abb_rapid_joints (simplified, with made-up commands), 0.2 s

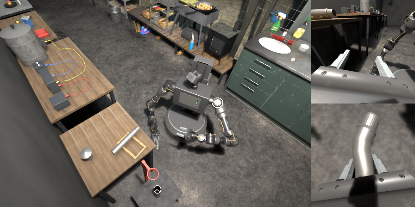R joints 11 32 -67 62 -5 -5 -158, 382 -245 26, 42 38 -82, 79 -60 12, 51. L joints 57 43 -55 121 -35 13 -121, 456 31 657, 1 -99 -16, -97 3 -24, 78. Torso joints 291. Base. Camera 1234 156 2109, -54 -26 -80, -44 90 0
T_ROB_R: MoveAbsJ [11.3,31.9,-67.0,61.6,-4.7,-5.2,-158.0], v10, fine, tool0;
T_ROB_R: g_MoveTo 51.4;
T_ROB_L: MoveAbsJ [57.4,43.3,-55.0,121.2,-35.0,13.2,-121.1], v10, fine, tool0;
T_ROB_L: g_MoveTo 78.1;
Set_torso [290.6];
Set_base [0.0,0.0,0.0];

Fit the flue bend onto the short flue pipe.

T_ROB_R: MoveAbsJ [11.3,32.0,-67.0,61.9,-4.7,-5.4,-158.0], v10, fine, tool0;
T_ROB_R: g_MoveTo 41.4;
